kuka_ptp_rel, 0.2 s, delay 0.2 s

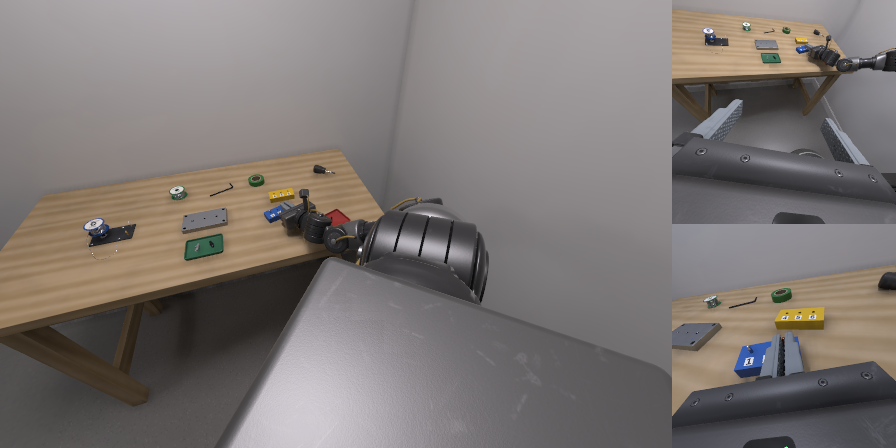R joints -7 58 -23 89 32 -28 -118, 528 -664 34, 85 -48 -22, -49 -87 0, 5. L joints 80 44 -55 140 -61 -6 -66, 425 64 318, 26 -80 -55, -95 -31 1, 110. Torso joints 745. Camera 83 -76 626, 29 -67 -69, -92 -39 0

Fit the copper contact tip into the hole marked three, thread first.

R: PTP_REL {A1 0.02, A2 -0.01, A3 -0.01, A4 -0.06, A5 -0.03, A6 0.03, A7 0.02}
R: GRIP(18.1)
